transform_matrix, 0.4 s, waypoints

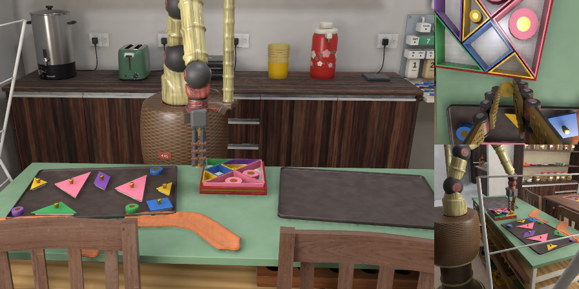R 460 263 99, 0 -1 -100, 88 48 -1, 21. Base. Camera 1719 811 675, -87 -33 -36, -36 93 0
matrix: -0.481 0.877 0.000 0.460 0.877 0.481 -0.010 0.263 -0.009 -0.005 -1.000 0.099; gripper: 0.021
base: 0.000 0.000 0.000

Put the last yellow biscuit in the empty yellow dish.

matrix: -0.480 0.877 -0.002 0.454 0.877 0.480 -0.001 0.297 0.000 -0.002 -1.000 0.081; gripper: 0.019
